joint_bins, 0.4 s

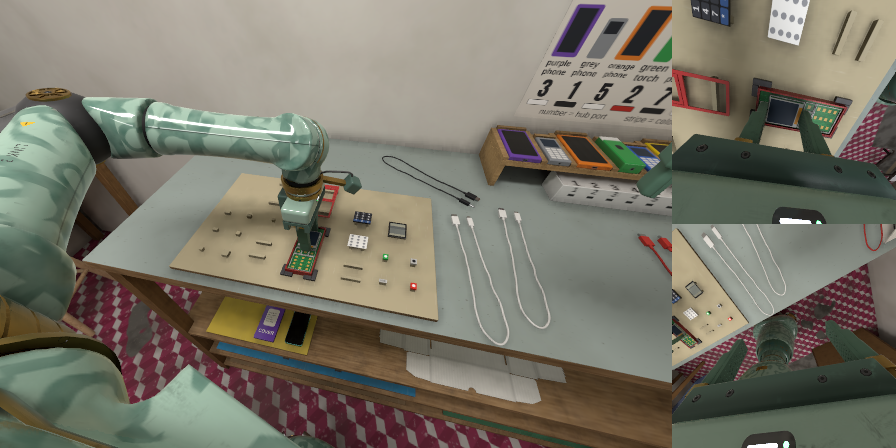R joints 143 38 -105 96 -98 121 -165, 471 -190 297, 0 0 -100, 0 -100 0, 110. L joints 102 56 -99 117 118 -99 17, 450 248 35, 0 -1 -100, -96 -27 0, 44. Torso joints 254. Base. Head 28 47. Camera 172 37 438, 60 32 -73, 47 -88 0

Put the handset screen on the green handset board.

128 128 128 128 128 128 128 255 128 128 128 128 128 128 128 99 128 128 128 128 128 128
